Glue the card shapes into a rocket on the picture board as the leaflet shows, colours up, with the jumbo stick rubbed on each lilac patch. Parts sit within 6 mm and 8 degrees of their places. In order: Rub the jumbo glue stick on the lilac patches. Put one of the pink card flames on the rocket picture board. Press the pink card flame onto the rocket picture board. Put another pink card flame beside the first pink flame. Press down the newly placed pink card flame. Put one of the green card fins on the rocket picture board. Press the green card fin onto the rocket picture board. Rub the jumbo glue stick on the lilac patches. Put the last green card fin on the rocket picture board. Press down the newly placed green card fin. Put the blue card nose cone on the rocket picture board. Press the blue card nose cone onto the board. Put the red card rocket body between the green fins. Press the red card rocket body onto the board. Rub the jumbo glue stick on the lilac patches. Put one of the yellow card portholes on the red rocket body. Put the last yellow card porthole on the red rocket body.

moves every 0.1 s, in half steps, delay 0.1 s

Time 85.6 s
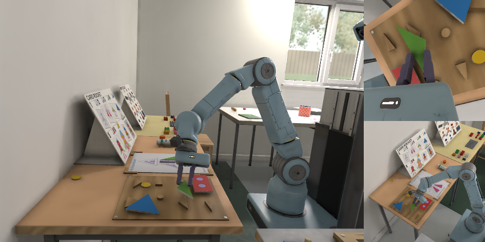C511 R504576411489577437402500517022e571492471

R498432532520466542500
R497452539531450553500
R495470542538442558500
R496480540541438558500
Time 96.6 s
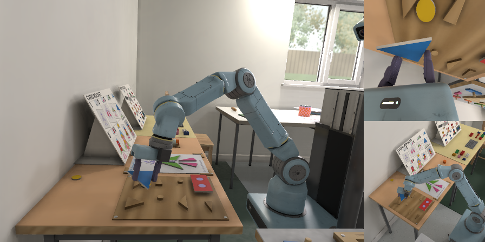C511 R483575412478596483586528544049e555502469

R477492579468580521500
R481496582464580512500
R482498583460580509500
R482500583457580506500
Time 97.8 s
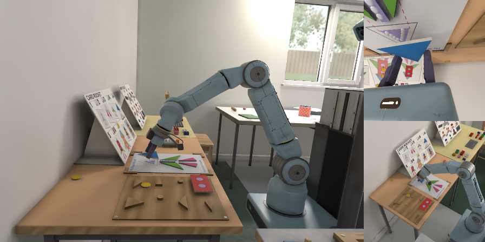C511 R472578465459591498514504401049e566495474

R498512519
hold
hold
hold
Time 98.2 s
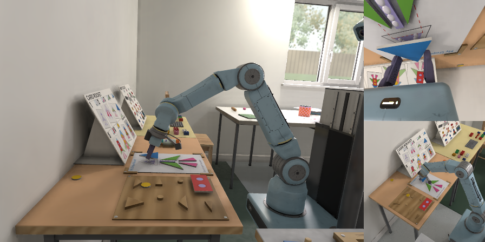C511 R472580470465594500507503400049e563496475

hold
R498506499
R500514497
R500518497
R500514497
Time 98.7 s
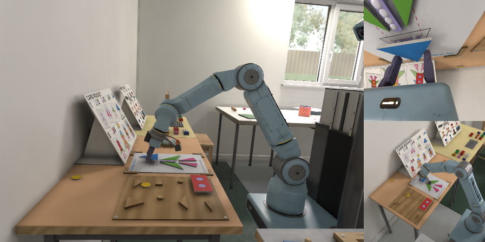C511 R472582469465594500507503400049e562497475

R498514499
R500512500
R500508500
R500504500
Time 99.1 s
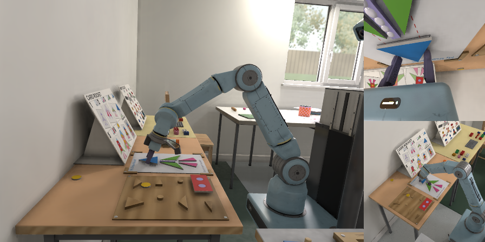C511 R472585469465594500507503400049e561498475

hold
hold
hold
R500500500500500500510
R500500500500500500508
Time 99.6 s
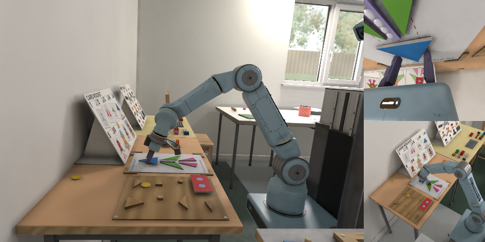C511 R472585469465594500507503400049e560498475

hold
hold
R500496500
R501488498
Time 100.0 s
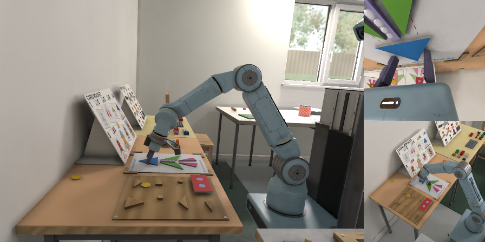C511 R472585469465594500507503400057e560498475

R503484512502500501500
R506488541
R506498551502500501500
R502504532
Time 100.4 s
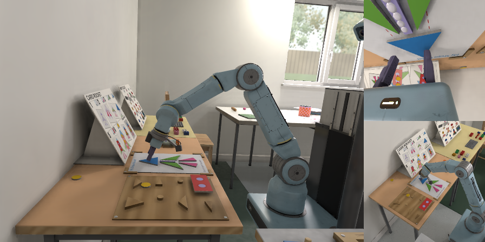C511 R472583475465593501507504400057e562497476

R500510510
R500512503
R502510501
hold
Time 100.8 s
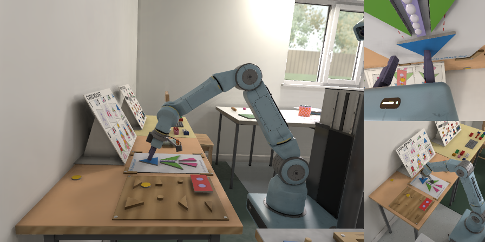C511 R472584477464593501507504400057e562497478

R500508500
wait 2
R502492501501500498510
R503476500
R506462492499502502500
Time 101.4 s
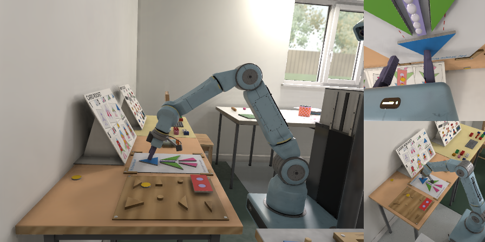C511 R473583477464593502507504400059e562497478

R512458482493508505500
R525458459478524511500
R540462437460540514500
R551468423447554509500
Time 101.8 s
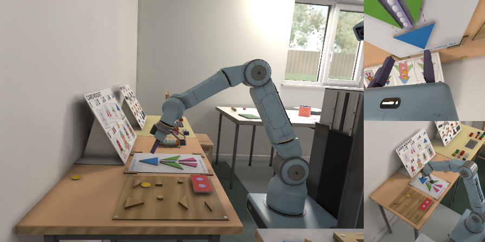C511 R477574471459591496494493400067e569493477

R557478420438562497500
R559486417438564481500
R561492418440562470500
R559498419444560458500
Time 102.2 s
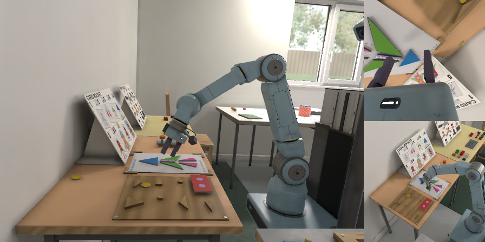C511 R489570454458588476450456425067e581487475

R558500421448558450500
R559504424457554442500
R559506427464550436500
R553510434473540435500
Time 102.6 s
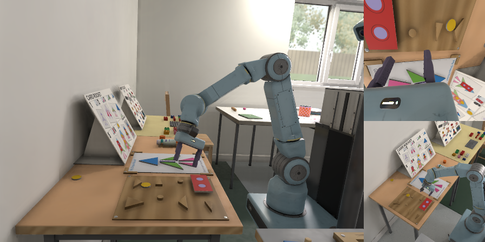C511 R502570437478588459411465471067e584487472

R547514445481532441500
R533518459490518458500
R523518472496508476500
R510512488
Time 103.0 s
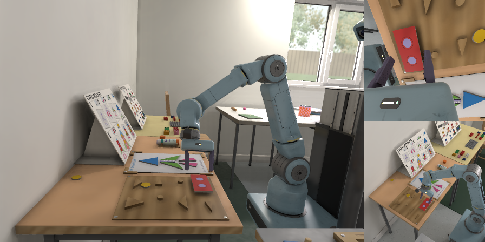C511 R511573426502587450400498493067e579488469

R504504495
hold
hold
hold
R502508501
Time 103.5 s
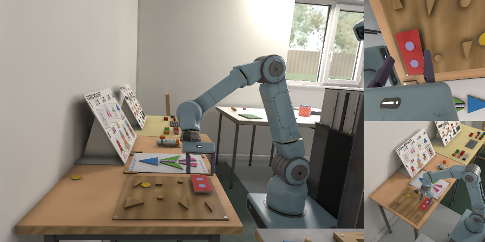C511 R512574425503587450400500493067e578489469

R504516501
R506520502498500499500
R506520502
R506520502
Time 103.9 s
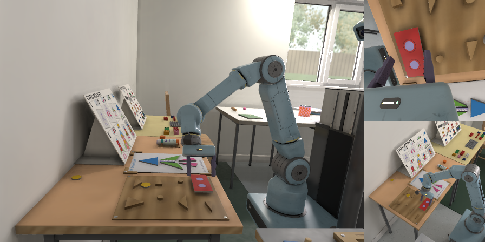C511 R513577426504586450400500493067e577489469

R504518501500498500500
R503518500
R503518500
R503512500
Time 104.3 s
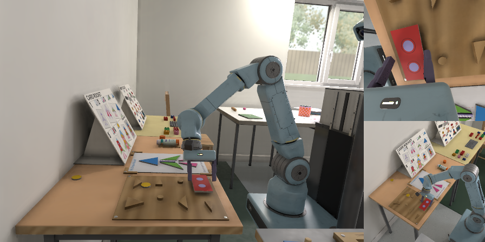C511 R514581426504586450400501492067e576490469

R502506501
hold
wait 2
R500500500500500500483
hold
